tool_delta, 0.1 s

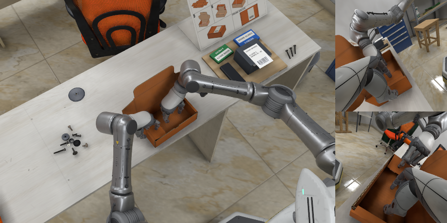R 14 1281 659, 6 100 -1, -80 4 -60, 31, tips 13 18 134, 16 83 136, 7 47 80, -11 44 71. L -84 1240 565, 13 99 -1, -79 10 -60, 23, tips 15 -27 134, 16 -84 135, 6 -47 80, -11 -43 71. Base. Camera 1302, -1 88 47, 100 1 0

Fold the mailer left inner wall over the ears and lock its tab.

R500500508502500500505t500499500i499509501m500500500r500500500 L499502504498500500497t500497500i501500500m500500500r500500500 B500500500
